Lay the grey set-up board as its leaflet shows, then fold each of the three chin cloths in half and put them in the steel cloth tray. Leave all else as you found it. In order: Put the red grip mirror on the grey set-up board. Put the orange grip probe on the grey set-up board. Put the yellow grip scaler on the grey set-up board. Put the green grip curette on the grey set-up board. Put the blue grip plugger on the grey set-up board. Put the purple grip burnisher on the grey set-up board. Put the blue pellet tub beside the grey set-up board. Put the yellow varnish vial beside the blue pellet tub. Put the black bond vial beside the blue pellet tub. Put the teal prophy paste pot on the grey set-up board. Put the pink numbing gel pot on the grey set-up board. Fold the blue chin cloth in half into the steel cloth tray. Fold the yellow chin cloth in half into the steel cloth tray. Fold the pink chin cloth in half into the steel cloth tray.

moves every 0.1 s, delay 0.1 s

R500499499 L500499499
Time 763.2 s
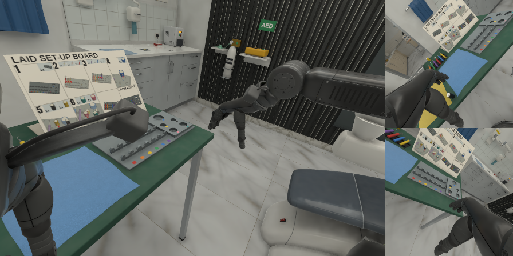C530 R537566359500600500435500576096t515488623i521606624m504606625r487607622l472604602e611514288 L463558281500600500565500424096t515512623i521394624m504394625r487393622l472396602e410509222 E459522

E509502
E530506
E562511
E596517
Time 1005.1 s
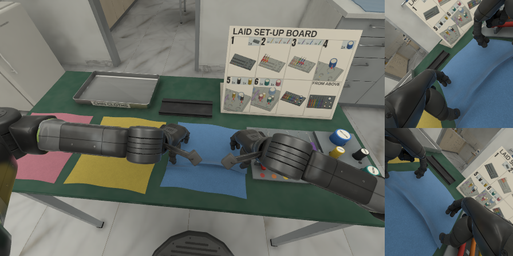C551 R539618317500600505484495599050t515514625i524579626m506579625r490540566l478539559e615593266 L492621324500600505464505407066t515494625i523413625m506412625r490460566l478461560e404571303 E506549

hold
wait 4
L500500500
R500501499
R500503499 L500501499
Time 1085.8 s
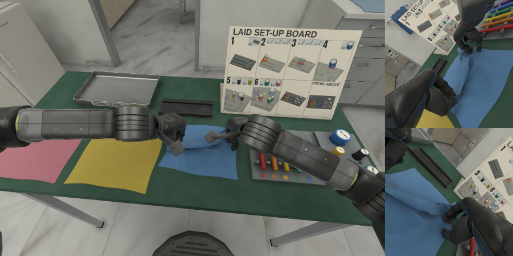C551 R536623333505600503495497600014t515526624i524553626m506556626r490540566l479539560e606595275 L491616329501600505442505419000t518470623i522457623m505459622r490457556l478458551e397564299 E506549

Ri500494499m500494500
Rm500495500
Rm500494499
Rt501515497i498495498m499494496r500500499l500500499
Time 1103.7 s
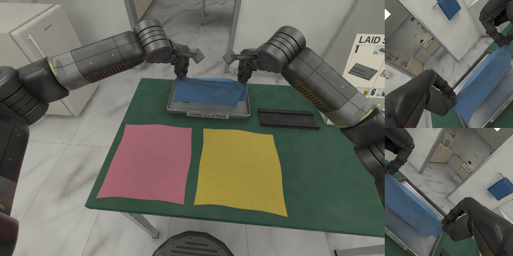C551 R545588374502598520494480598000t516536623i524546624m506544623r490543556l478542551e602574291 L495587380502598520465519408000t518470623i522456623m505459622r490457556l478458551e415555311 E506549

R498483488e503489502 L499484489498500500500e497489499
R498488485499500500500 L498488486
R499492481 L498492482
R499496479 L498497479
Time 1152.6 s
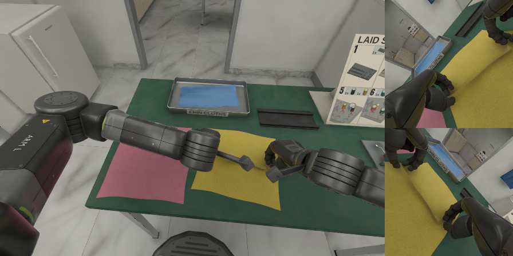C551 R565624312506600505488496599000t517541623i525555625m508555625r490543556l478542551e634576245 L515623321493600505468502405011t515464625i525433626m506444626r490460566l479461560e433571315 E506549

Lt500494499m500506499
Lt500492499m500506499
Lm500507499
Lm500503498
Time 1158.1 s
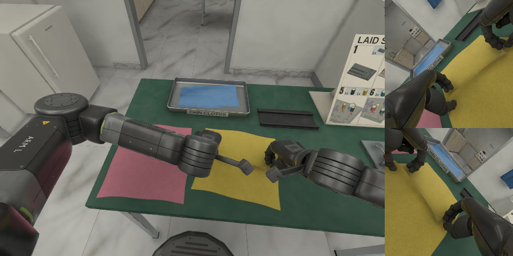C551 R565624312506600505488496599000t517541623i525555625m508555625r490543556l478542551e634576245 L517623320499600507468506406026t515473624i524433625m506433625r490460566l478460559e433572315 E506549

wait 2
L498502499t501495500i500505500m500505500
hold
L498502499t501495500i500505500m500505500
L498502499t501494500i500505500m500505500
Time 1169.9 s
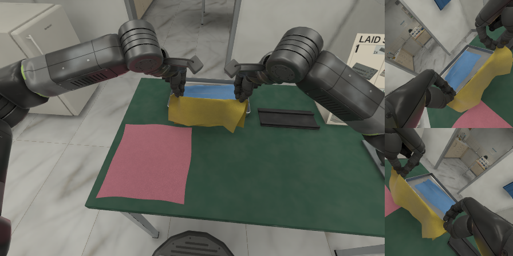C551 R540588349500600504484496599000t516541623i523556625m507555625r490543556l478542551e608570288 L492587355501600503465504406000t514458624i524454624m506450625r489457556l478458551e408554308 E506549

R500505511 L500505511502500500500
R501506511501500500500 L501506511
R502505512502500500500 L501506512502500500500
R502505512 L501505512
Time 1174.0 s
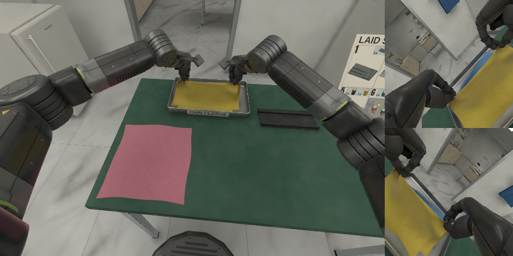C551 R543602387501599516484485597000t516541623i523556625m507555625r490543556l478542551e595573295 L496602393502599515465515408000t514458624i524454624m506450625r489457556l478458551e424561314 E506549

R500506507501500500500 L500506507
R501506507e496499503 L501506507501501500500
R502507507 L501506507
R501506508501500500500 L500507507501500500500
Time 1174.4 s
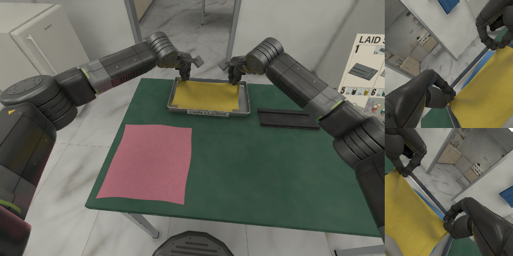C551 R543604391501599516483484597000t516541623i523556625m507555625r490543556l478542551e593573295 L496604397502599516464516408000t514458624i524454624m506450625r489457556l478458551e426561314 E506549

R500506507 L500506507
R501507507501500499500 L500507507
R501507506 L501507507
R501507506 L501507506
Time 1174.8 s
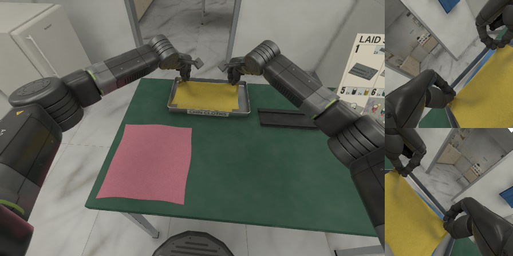C551 R544608394502599517483484597000t516541623i523556625m507555625r490543556l478542551e591574296 L496608400502599517465516408000t514458624i524454624m506450625r489457556l478458551e429563315 E506549

R501507506 L501507506
R501508506 L501507506
R501508506 L500508506
R501507506 L500508505
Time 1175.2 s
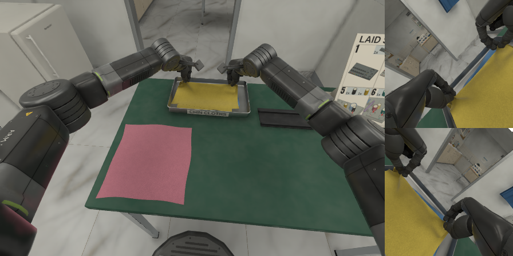C551 R544611397502599517483484597000t516541623i523556625m507555625r490543556l478542551e588574297 L497611403502599517465516408000t514458624i524454624m506450625r489457556l478458551e432564315 E506549

R500507505 L500507504
R500506503 L500505504
R500503501 L500503502
R501501500 L500501500
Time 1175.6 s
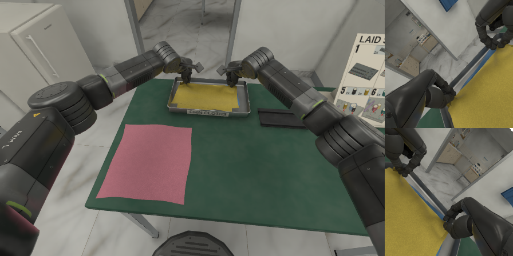C552 R544615399502599517483484597000t516541623i523556625m507555625r490543556l478542551e585575298 L497615406502599517465516408000t514458624i524454624m506450625r489457556l478458551e435566315 E506549

R500500500 L500500499
hold
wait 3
Rt503527487i498485494m498486493r500500501 Lt505469484i495512494m499514492r500500501l500500501
Rt501513495i499493497m498494497r500498503l501498503 Lt503485493i498501499m500504496l501502502
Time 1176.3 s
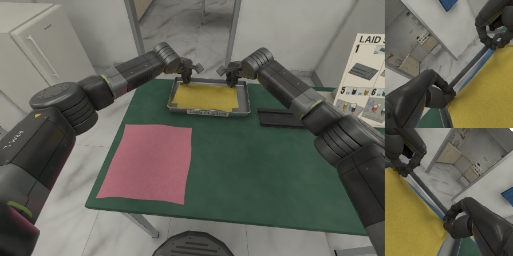C551 R544615400502599517483483597000t516541623i523556625m507555625r490543556l478542551e585575298 L497615406502599517465517408000t514458624i524454624m506450625r489457556l478458551e435566315 E506549

Rt499497500i500502499m498504499r500498505l501498506 Lt502504499i500489501m501492500r500502505l500501504
Rt498491501i500506500m499507500r500498508l501498507 Lt502511501i501486501m501489501r500503508l501501505
Rt499489502i500506501m499507501 Lt501512501i500485501m500489501l501501504
Rt500492501r500500504l500499503 Li500493500m500494501r500501505l500500502
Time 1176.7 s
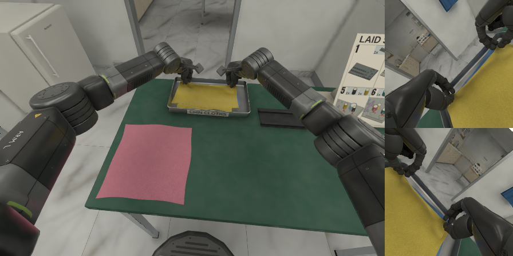C551 R544615400502599517483483597005t515539623i524558625m507558624r490540562l479540557e585575298 L497615406502599517465517408003t515461624i524444625m507443625r490459561l478460555e435566315 E506549

Rt500498500i500501500m499501500 Lt500502500i500499500m500499500l500500502
hold
Ll501501502
Ll501500501
Ll501500501
hold
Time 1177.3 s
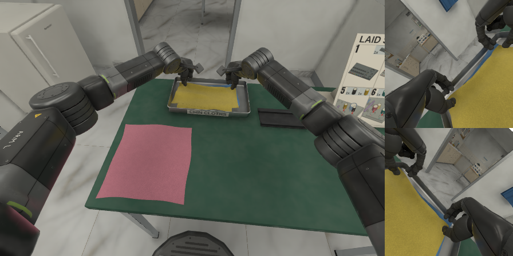C551 R544615400502599517483483597015t515532624i524562625m506562625r490540566l479539560e585575298 L497615406502599517465517408015t515468624i524438626m506438625r490460566l479461559e435566315 E506549

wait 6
R500497499 L500497499
R500495499 L500494499
R500491498 L499491498
R500489496 L498489497
R500488494499498500500 L498487494499503501500
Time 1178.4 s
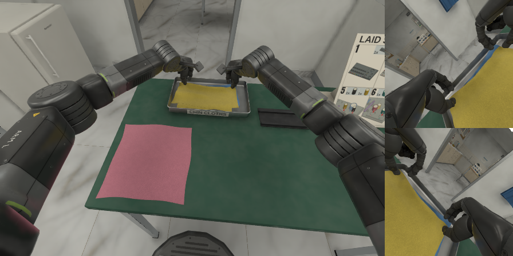C552 R544613400502598517483483597015t515532624i524562625m506562625r490540566l479539560e585575298 L497613406502599517465517408015t515468624i524438626m506438625r490460566l479461559e435566315 E506549

R499488493498495499500 L498487492498505502500
R499488492497493498500 L497488491498507503500
R499489491497492497500 L497490490498507503500
R499491491497493498500 L497491491498507502500
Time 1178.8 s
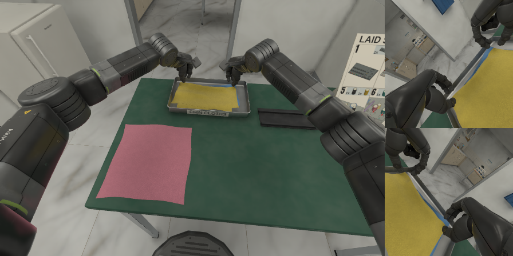C551 R544609397503599514476487596015t515532624i524562625m506562625r490540566l479539560e587573298 L496608403500599515457513411015t515468624i524438626m506438625r490460566l479461559e432563316 E506549

R499492492498495498500 L497492492498505502500
R499494494499497499500 L498494494498503502500
R500496496499498499500 L499496495499502501500e500495501
hold
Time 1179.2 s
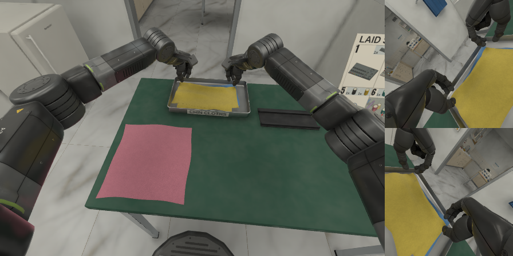C551 R543606394504599512469490595015t515532624i524562625m506562625r490540566l479539560e588571298 L495606400498599512451510413015t515468624i524438626m506438625r490460566l479461559e430562315 E506549

L500499499500501500500
hold
hold
R500499496500499500500t500502500i500498500m500498500
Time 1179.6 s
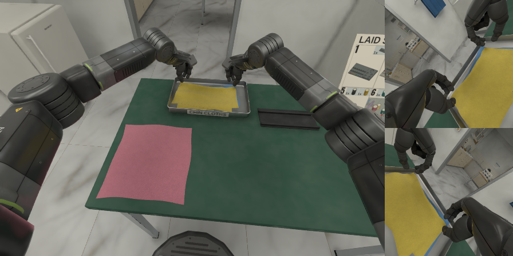C551 R543606394504599511469490595015t515532624i524562625m506562625r490540566l479539560e588571298 L495606400498599512450509414015t515468624i524438626m506438625r490460566l479461559e430561315 E506549

R499500493499497499500t500504500i500495500m500496500
R500501488498495498500
R500502484498493498500t500503500i500496500m500496500
R500503481497492498500i500499500m500499500
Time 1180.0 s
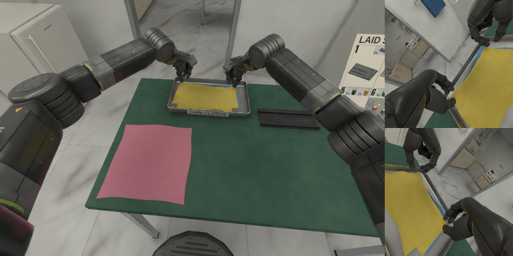C551 R543607391506599510464493593008t515535624i524557625m506558625r490540566l479539560e590571298 L495606400498599512450509414015t515468624i524438626m506438625r490460566l479461559e430561315 E506549

R499504480497492498500t501511497i499494498m500495498r500500499l500501498e511500495
R499504480497492497500t500501500i500499500m501500500r500500501l501500500
R500505481497492497500t501507498i499496499m500496499r500500499l500500499
R499506482497491498500t500496502i500502501m500501501r500500501l500500501
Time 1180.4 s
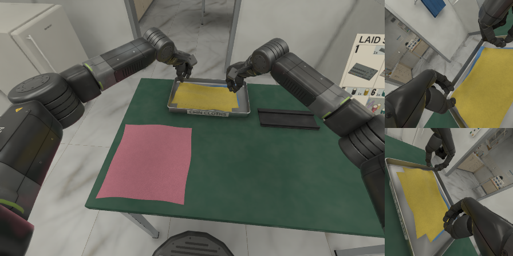C551 R543609383508599507453498588000t515541623i523554625m506555624r490540566l479539559e595572295 L495606400498599512450509414015t515468624i524438626m506438625r490460566l479461559e430561315 E506549

R499507482497491498500t500502500i500499500m500499500r500500499
R499508483496491497500t500496501i501502500m500502501r500500501
R499510484496491497500
R499512486497491498500i500502501
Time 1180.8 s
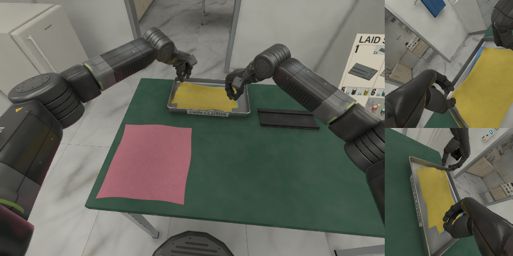C551 R543613376512599503442504581000t515540624i524554625m506555625r490540566l478539560e598573293 L495606400498599512450509414015t515468624i524438626m506438625r490460566l479461559e430561316 E506549

R498513488498492498500
R499512491
R499510493
R499508496
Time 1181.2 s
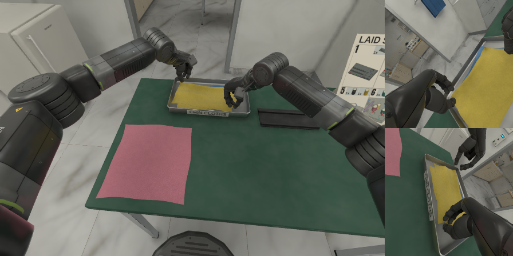C551 R543618372514599502435507576003t515538624i524556626m506556625r490540566l478539560e599575292 L495606400498599512450509414015t515468624i524438626m506438625r490460566l479461559e430561315 E506549

R499505498
hold
R500499499
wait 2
R500499499
R501500498
R501501498
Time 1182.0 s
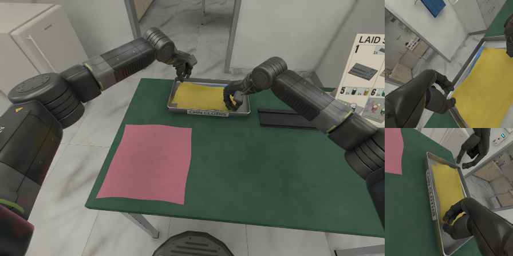C551 R542620371513599502435507576003t515538624i524556626m506556625r490540566l478539560e599577291 L495606400498599512450509414015t515468624i524438626m506438625r490460566l479461559e430561316 E506549

R501502498501500499500
R501502498501500498500
R501503498501500498500
R501502499502500498500
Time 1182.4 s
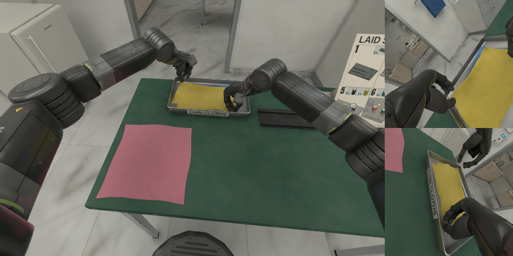C551 R543621371515599503435507576003t515538624i524556626m506556625r490540566l478539560e599577290 L495606400498599512450509414015t515468624i524438626m506438625r490460566l479461559e430561316 E506549

R502501499502500498500
R503501500502499498500
R504501500502499498500
R504501500503500498500
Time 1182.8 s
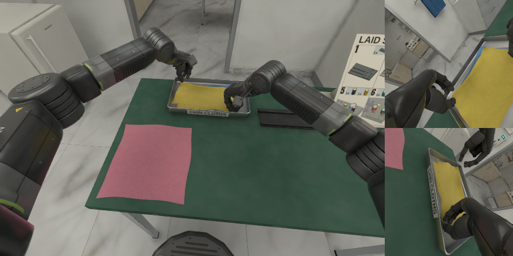C551 R544622371517598506435507576003t515538624i523555626m506556625r490540566l478539560e600578290 L495606400498599512450510414015t515468624i524438626m506438625r490460566l479461559e430561316 E506549

R505501500503500497500
R504501500502500497500
R505501501502500497500i501502499
R504501501502500498500
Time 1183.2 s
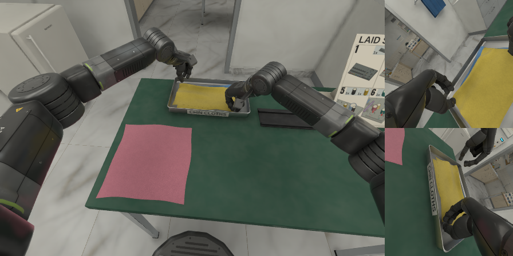C551 R545622372520597510435506576003t515538624i523555625m506556625r490540566l478539560e601578290 L495606400498599512450509414015t515468624i524438626m506438625r490460566l479461559e430561316 E506549

R504500500502501498500i501502500
R504500500503501498500i500502501
R504500500503501498500
R504500500502501498500i500502501
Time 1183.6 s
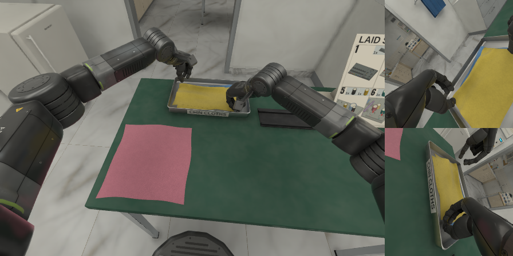C551 R547622373523596513436505576003t515538624i524556624m506556625r490540566l478539560e602578289 L495606400498599512450509414015t515468624i524438626m506438625r490460566l479461559e430561316 E506549

R503500500501500498500
R502500500501500499500i500502501
R502501500501500499500i500501501
hold
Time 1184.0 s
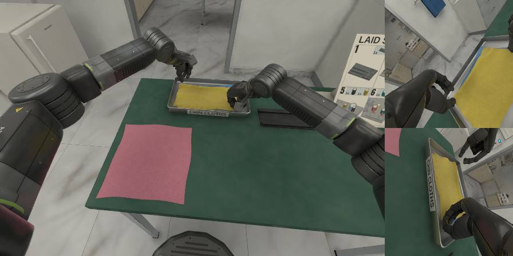C551 R548622373525596515436505577003t515538624i524556625m506556625r490540566l478539560e602578289 L495606400498599512450509414015t515468624i524438626m506438625r490460566l479461559e430561316 E506549

hold
R501501500500501500500
R502501500i501502501
R503501500500503499500
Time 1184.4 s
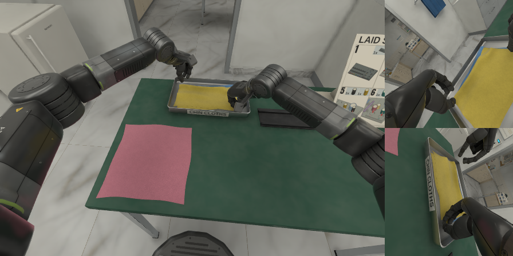C551 R548622374525596515437504577003t515538624i523555625m506556625r490540566l478539560e602578289 L495606400498599512450509414015t515468624i524438626m506438625r490460566l479461559e430561316 E506549

R504501500500504499500
R504501500500505499500
R504501500499505499500
R504501500499505499500
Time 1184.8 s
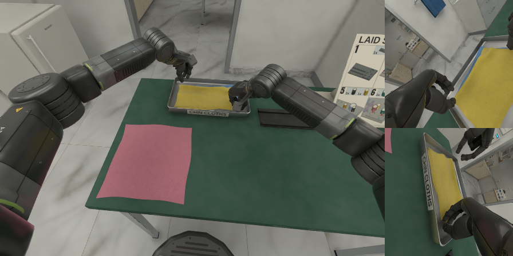C551 R549621374527595514441505581003t515538624i524556626m506556625r490540566l478539560e602578289 L495606400498599512450509414015t515468624i524438626m506438625r490460566l479461559e430561316 E506549

R505501500500504499500
R505501500500504500500i500502500
R504501499500504500500
hold
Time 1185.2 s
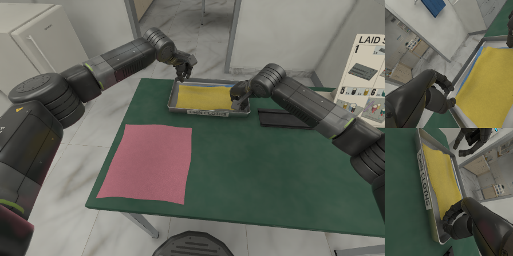C551 R551621374528595512446505584003t515538624i524556625m506556625r490540566l478539560e602578289 L495606400498599512450509414015t515468624i524438626m506438625r490460566l479461559e430561316 E506549

R502501499500501499500
Ri500500501
hold
hold
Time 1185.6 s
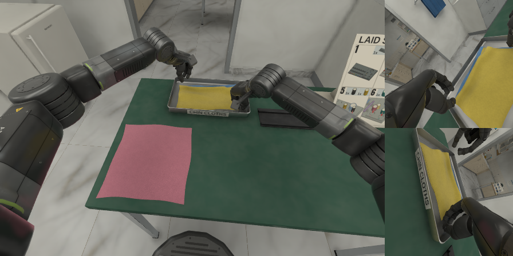C551 R551621374528595512447505585003t515538624i524556626m506556625r490540566l478539560e602578289 L495606400498599512450510414015t515468624i524438626m506438625r490460566l479461559e430561316 E506549

hold
R501498499i500501500 L499498496t500505500i500495500m500495500
R500494499499501500500 L497497492t500511500i500489500m500489500
R497486498499503502500 L494496485499498500500t500513500i500487500m500487500
R494478498500505504500i500500499e500491504 L491495480498497500500
